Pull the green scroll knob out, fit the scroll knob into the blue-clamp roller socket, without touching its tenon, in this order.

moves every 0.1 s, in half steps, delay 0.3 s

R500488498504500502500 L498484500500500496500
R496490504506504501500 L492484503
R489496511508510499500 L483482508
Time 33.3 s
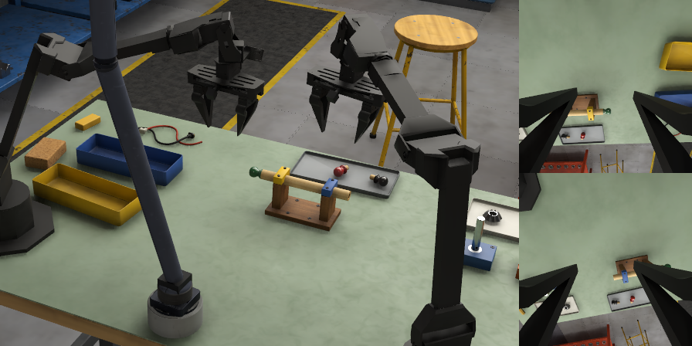C531 R539693601501600499412501548066 L483703623498600500413499549066

R475506528514522497500 L460482520
R460518544522534496500 L436474538
R444528563530550497500 L413468552
R430536578538562498500 L400470561
R421544589544570498500 L392474562
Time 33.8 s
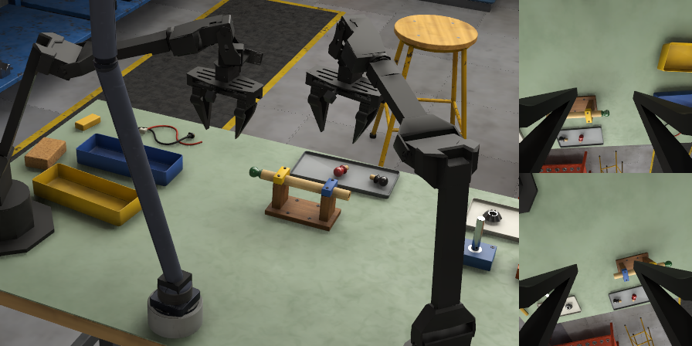C531 R538694602502600501415501553066 L481704624496600500413497549066

R419546593550574501500 L386478561
R419548595552574505500 L386480561
R421550595553572509500 L386482561
R423554595555570513500 L394484556
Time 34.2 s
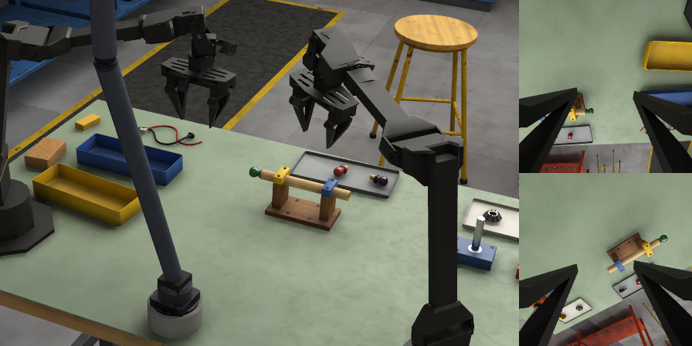C531 R528701613508598516438492578066 L467703632497600500413498549066

R423556593557568517500 L407486547
R426554585556562521500 L428486535
R430552578554556521500 L450488523
R441544567550546521500 L468490515
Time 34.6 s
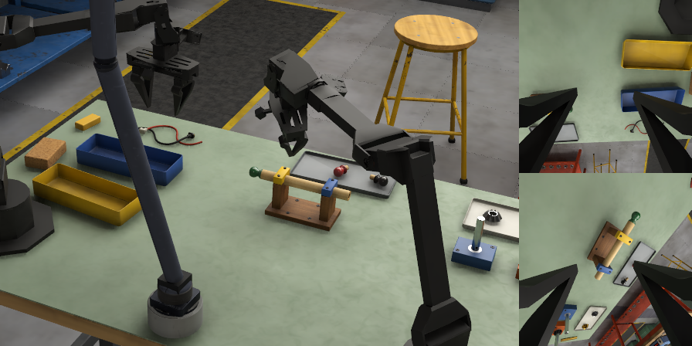C531 R516713628517592536479467592066 L450702642498600500413498550066

R453536554542536518500
R466522541533526515500
R477508530525518510500 L494488501
R486496521517510508500
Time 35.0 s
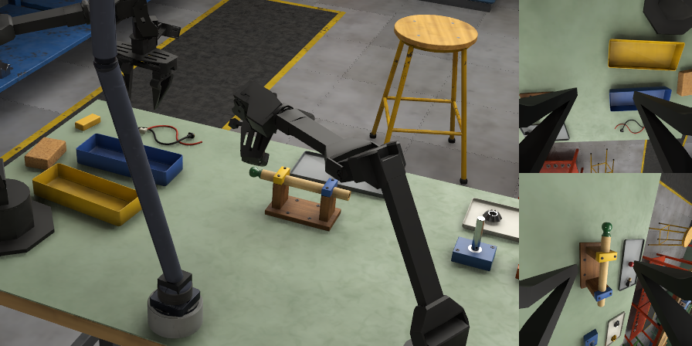C531 R505725640523581554516442580066 L440702647498600499413498549066

hold
hold
hold
R495482508506500501487
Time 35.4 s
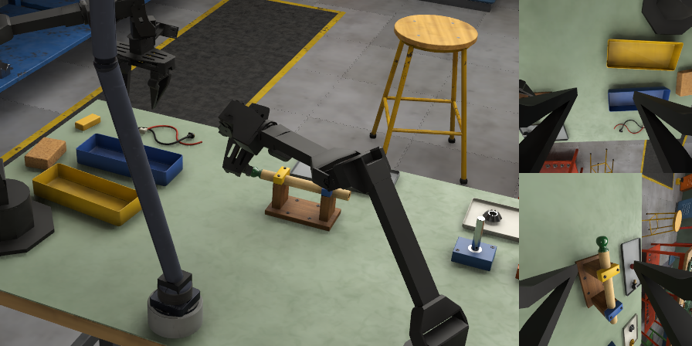C531 R501731645526575561530434569066 L440702647498600499413498549066

R496496518508498499500
R499512530511496495500
R502530546513494489500
R509544557515494485500
